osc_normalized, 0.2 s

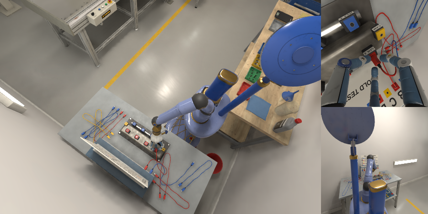R 507 -166 131, 47 34 -81, 65 49 58, 28, tips 0 -18 145, 19 12 146, -21 13 146. Base. Camera 660 -134 1315, -35 -15 -92, -54 84 7

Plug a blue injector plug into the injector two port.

[-0.059, 0.000, 0.147, 0.012, 0.041, -0.015, 0.40, 0.000, -0.006, 0.003, -0.006, -0.004, 0.003, 0.008, -0.007, 0.004, 0.000, 0.000, 0.000]
